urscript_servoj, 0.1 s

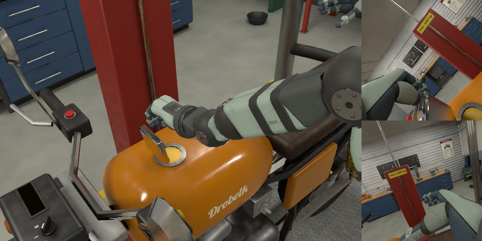R joints 145 69 78 128 56 16 32, 501 -190 1336, 55 76 -35, 82 -56 6, 81, tips 13 -10 103, 18 89 104, 3 90 105, -11 90 102. L joints 153 4 -6 109 -5 26 -5, 633 245 1188, 55 2 -83, -83 -2 -55, 0, tips 12 -35 104, 18 -42 105, 3 -41 105, -10 -42 102. Torso joints 791. Camera 105 602 1719, 60 -47 -64, -66 -75 -6
servoj([2.5221, 1.1959, 1.3576, 2.2393, 0.9688, 0.2775, 0.5503]) # right
rq_move(0) # right
set_thumb([0.013, -0.010, 0.103]) # right
set_index([0.018, 0.089, 0.104]) # right
set_middle([0.003, 0.090, 0.105]) # right
set_ring([-0.011, 0.090, 0.102]) # right
servoj([2.6761, 0.0692, -0.0972, 1.9040, -0.0853, 0.4606, -0.0857]) # left
rq_move(255) # left
set_thumb([0.012, -0.035, 0.104]) # left
set_index([0.018, -0.042, 0.105]) # left
set_middle([0.003, -0.041, 0.105]) # left
set_ring([-0.010, -0.042, 0.102]) # left
set_torso([0.791])

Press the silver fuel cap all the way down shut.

servoj([2.5207, 1.1939, 1.3566, 2.2369, 0.9676, 0.2783, 0.5494]) # right
servoj([2.6713, 0.1298, -0.1568, 1.8745, -0.1578, 0.4329, -0.1660]) # left
set_thumb([0.013, -0.039, 0.103]) # left
set_index([0.017, -0.039, 0.104]) # left
set_middle([0.004, -0.041, 0.104]) # left
set_ring([-0.010, -0.043, 0.102]) # left
